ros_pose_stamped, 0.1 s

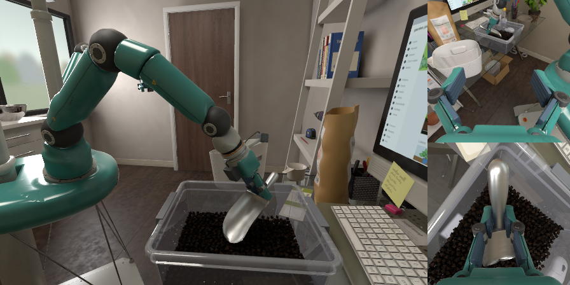R 469 -645 140, 47 -22 -85, -4 -97 23, 17. L 445 39 408, -10 -96 -27, -99 13 -8, 96. Camera 73 -1009 427, 54 80 -26, 83 -56 -2
right_pose: {position: {x: 0.4687, y: -0.6450, z: 0.1402}, orientation: {x: 0.963, y: 0.010, z: 0.245, w: 0.115}}
right_gripper: {position: 0.0168}
left_pose: {position: {x: 0.4450, y: 0.0386, z: 0.4075}, orientation: {x: 0.508, y: -0.614, z: 0.422, w: 0.431}}
left_gripper: {position: 0.0960}

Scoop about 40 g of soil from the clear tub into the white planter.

right_pose: {position: {x: 0.4472, y: -0.6465, z: 0.1239}, orientation: {x: 0.965, y: 0.016, z: 0.237, w: 0.114}}
right_gripper: {position: 0.0000}
left_pose: {position: {x: 0.4443, y: 0.0386, z: 0.4077}, orientation: {x: 0.508, y: -0.615, z: 0.423, w: 0.431}}
